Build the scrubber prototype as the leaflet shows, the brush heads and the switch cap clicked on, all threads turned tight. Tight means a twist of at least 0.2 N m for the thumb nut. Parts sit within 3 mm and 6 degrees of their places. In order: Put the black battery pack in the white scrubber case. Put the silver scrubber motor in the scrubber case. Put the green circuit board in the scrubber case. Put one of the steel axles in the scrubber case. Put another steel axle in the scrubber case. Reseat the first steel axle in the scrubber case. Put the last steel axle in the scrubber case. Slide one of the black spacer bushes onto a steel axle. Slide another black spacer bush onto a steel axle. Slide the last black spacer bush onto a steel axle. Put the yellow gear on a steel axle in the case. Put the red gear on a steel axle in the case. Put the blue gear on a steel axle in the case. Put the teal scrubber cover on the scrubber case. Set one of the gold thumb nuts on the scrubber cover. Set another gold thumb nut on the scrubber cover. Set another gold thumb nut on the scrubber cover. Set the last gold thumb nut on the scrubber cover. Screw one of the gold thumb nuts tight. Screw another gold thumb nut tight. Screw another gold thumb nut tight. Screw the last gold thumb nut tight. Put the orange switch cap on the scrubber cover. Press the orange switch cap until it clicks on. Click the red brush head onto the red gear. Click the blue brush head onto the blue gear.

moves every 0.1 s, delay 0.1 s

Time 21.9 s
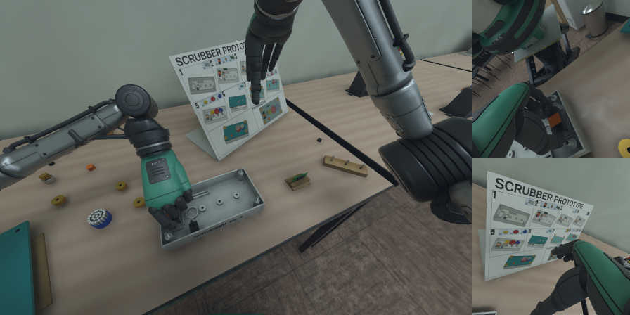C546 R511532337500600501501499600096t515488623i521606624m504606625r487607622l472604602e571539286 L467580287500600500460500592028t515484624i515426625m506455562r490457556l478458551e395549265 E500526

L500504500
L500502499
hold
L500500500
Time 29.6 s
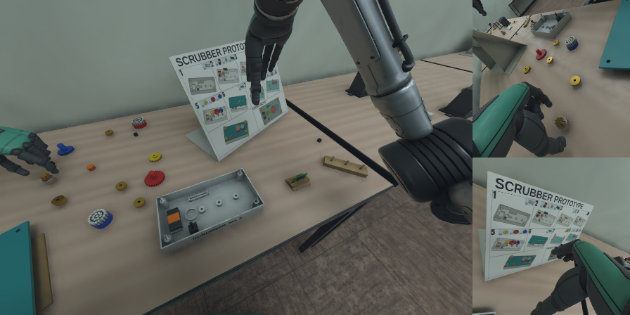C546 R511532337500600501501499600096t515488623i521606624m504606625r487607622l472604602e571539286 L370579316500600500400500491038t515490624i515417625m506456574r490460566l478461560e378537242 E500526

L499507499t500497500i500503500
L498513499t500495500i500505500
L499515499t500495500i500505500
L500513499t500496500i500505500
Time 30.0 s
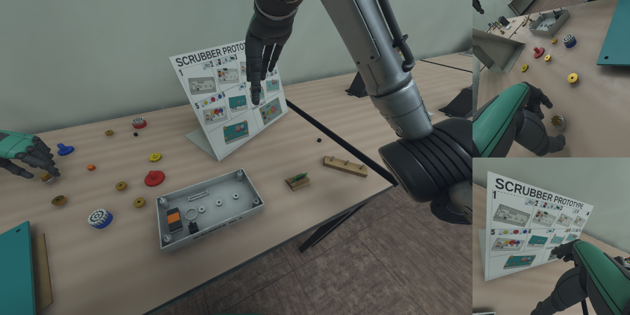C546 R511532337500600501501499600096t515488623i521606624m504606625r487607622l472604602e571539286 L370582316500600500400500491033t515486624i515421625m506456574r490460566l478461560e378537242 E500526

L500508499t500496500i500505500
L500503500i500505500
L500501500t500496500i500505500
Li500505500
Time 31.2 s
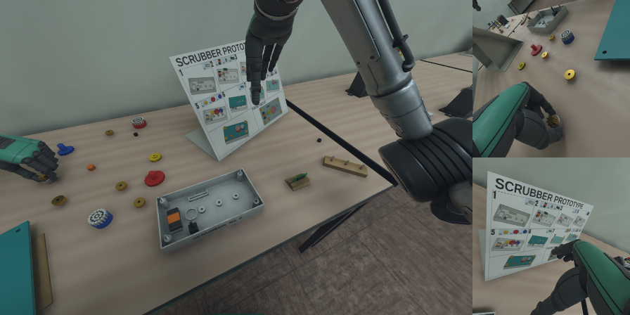C546 R511532337500600501501499600096t515488623i521606624m504606625r487607622l472604602e571539286 L370586315500600500400500491012t515474625i515439626m506456574r490460566l478461560e378538242 E500526

L503484499t501489497i502511496m500500498r500499498l501500498
L508470498500501500500t502482494i503517493m500500497r500500497
L524463495500504500500m500500497r500500497l501500497
L542466491500508500500t502481494i503518493m500500497r500500497
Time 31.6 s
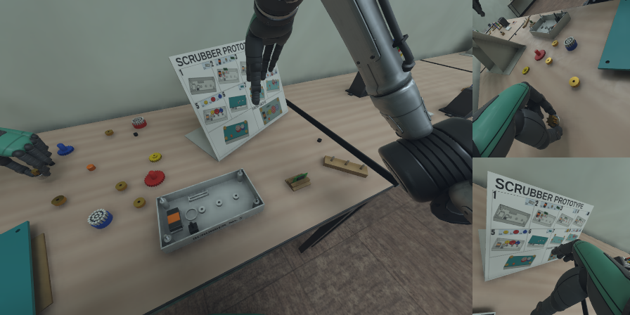C546 R511532337500600501501499600096t515488623i521606624m504606625r487607622l472604602e572539286 L372578315500600500400500492010t515473624i516440625m506456572r490460564l479461558e378537241 E500526

L555479487500510500500m500500497r500500497l501500497
L562492485500510500500m500500497r500500497
L565499485500511499500m500500497r500500497l500500498
L565500485499511499500m500500497r500499497l500500498
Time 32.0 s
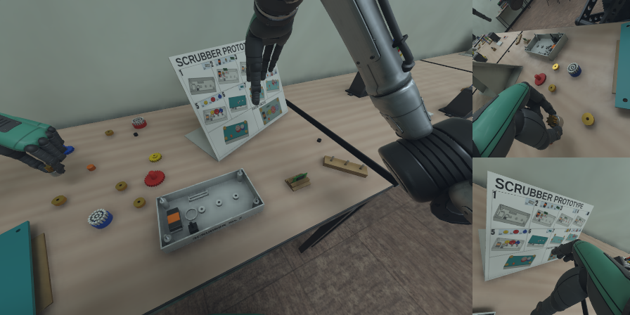C546 R511532337500600501501499600096t515488623i521606624m504606625r487607622l472604602e571539286 L395570310499600500400499506010t515473624i516440625m506456568r490460560l479461555e375534234 E500526

L565500485499511499500
L566500485500511499500t502482495m500500497r500499498l500499498e502501507
L566500485500511498500e503502511
L565499485500511499500
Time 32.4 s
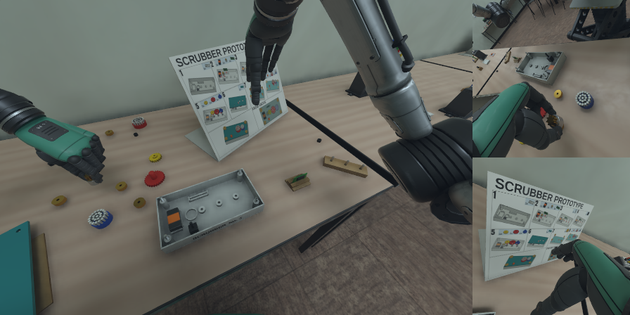C546 R511532337500600501501499600096t515488623i521606624m504606625r487607622l472604602e571539286 L422570304499600500402499522010t515473624i516440625m507456564r491459557l479460552e375535234 E500526

L565500485500511499500m500499499r499499499l500499499
L565500486500511499500
L565500485499511499500
L564500485499511499500
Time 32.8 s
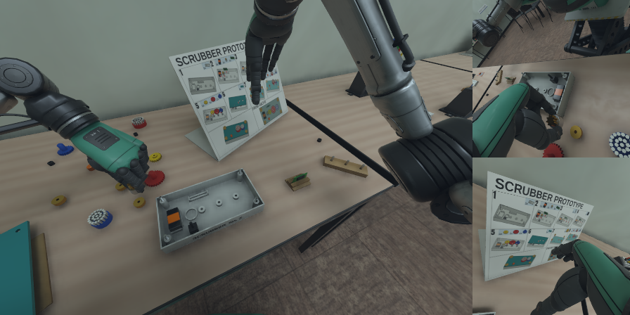C546 R511532337500600501501499600096t515488623i521606624m504606625r487607622l472604602e571539286 L449570297499600500407499537010t515473624i516440625m507455563r490458556l478459551e379538244 E500526

L558502487500510499500e522511535
L550505489500509499500e522508530
L533510492500506499500e515508519
L516513495
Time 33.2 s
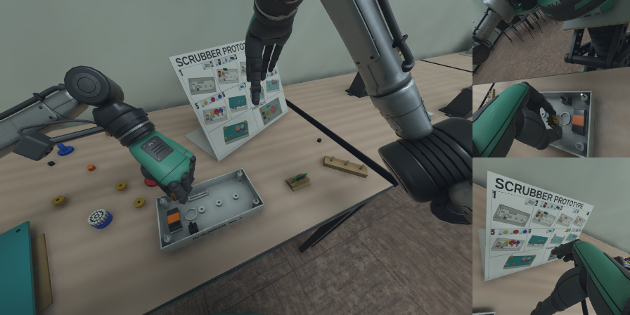C546 R511532337500600501501499600096t515488623i521606624m504606625r487607622l472604602e571539286 L472572292500600499414500550010t515473624i516440625m507455563r490458556l478459551e388544258 E500526

L504513499
L500508500
L500504500
hold
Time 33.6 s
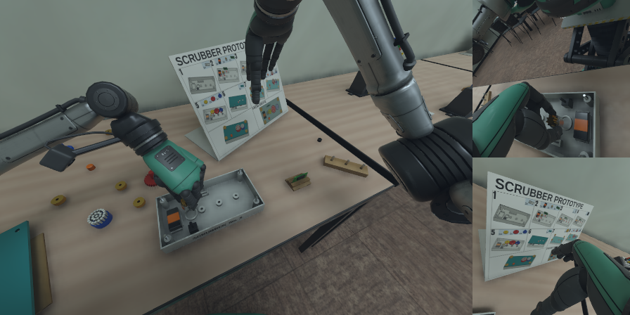C546 R511532337500600501501499600096t515488623i521606624m504606625r487607622l472604602e571539286 L475576291500600499414500551010t515473624i516440625m507455563r490458556l478459551e390545260 E500526

hold
hold
L501506497
L502513495
L501514496
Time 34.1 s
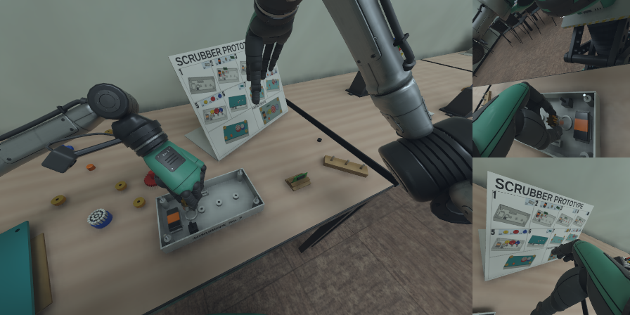C546 R511532337500600501501499600096t515488623i521606624m504606625r487607622l472604602e571539286 L475577291500600500414501551010t515473624i516440625m507455563r490458556l478459551e390546260 E500526

L500510498
L500506499
L501504500
hold
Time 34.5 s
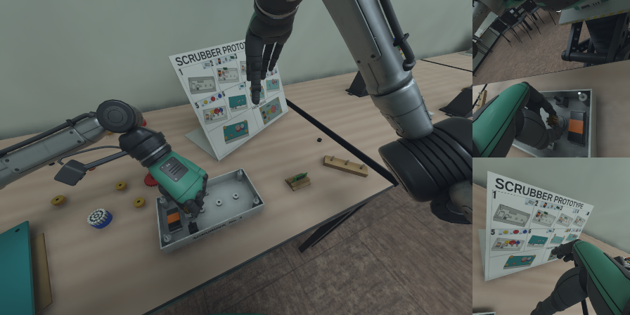C546 R511532337500600501501499600096t515488623i521606624m504606625r487607622l472604602e571539286 L475582290500600500414500551010t515473624i516440625m507455563r490458556l478459551e389548259 E500526

hold
Lt503481495i502518494r500499499l500499500
hold
hold
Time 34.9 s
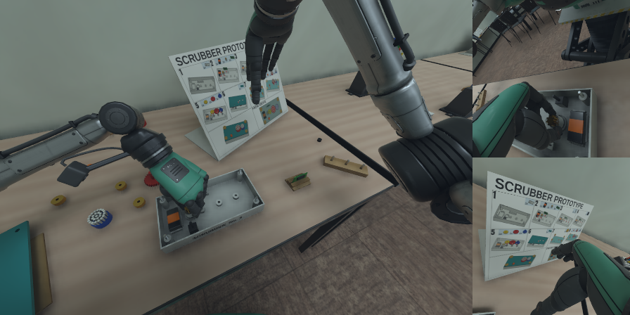C546 R511532337500600501501499600096t515488623i521606624m504606625r487607622l472604602e571539286 L475583290500600500414501551010t515473624i516440625m507455563r490458556l478459551e389548259 E500526

hold
L500500499
hold
L499501499
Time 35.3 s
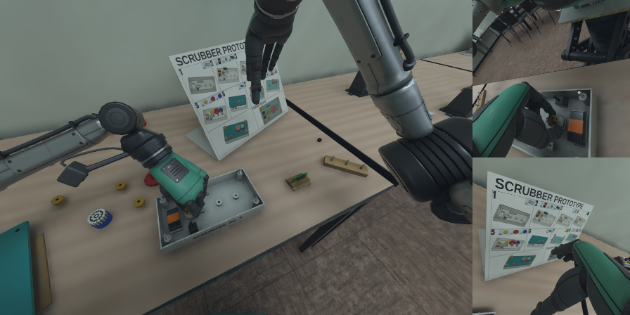C546 R511532337500600501501499600096t515488623i521606624m504606625r487607622l472604602e571539286 L475583290500600500414501551010t516472624i515439626m507455563r490457556l478458551e389548259 E500526

L499502500
L500502500
L501502500
hold
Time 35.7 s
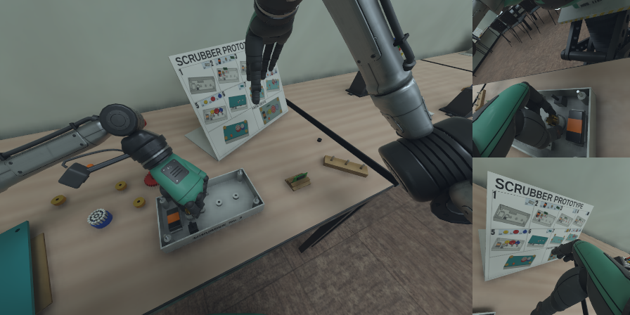C546 R511532337500600501501499600096t515488623i521606624m504606625r487607622l472604602e571539286 L475584290500600500414501551010t516472624i515439626m507455563r490457556l478458551e389548258 E500526

hold
L500501499
L500502499
hold
hold
